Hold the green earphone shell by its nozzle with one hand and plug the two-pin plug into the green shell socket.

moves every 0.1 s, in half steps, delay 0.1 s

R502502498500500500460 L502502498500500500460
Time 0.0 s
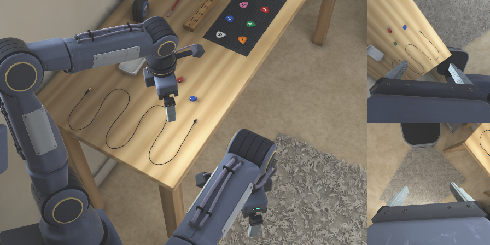C557 R520767368500600500478500598110e482706299 L477780448500600500522500402110e414699410

R500506502500504502460 L502504500500500500460
R495510508500508504460 L502508504500500502460
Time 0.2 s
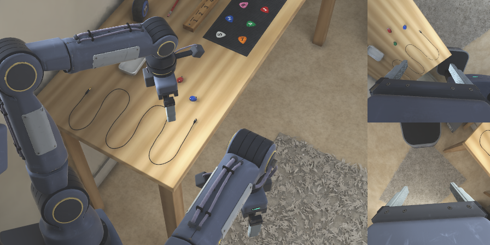C557 R520767368500600500478500598110e482705299 L477780448500600500522500402109e414699410

R484520519499518508500 L503514512500498504460
R471528529499528512460 L502520520499498506460
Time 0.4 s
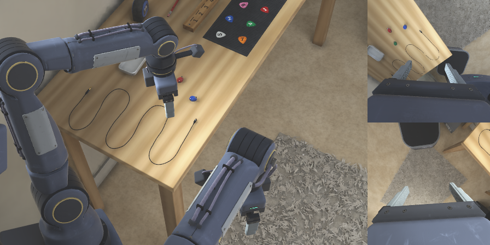C557 R519768370498600500482500598099e482706300 L477781449500600500522500403080e414699410

R460536544498540518460 L499528528499496508460
R452544560500548520460 L499534534497496508460
